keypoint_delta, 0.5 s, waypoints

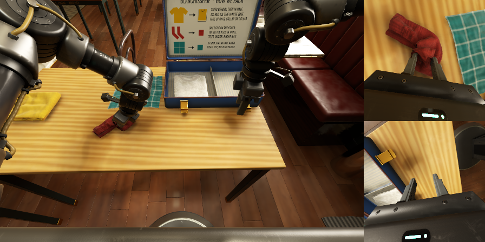R 199 387 366, 0 100 0, -16 -1 -99, 43. L -254 532 416, -45 86 22, 43 -1 90, 36. Base. Head 0 52. Camera 559, 0 79 61, 100 0 0

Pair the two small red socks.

R500500500 L500499501493501486506500512 B500500500 E503501
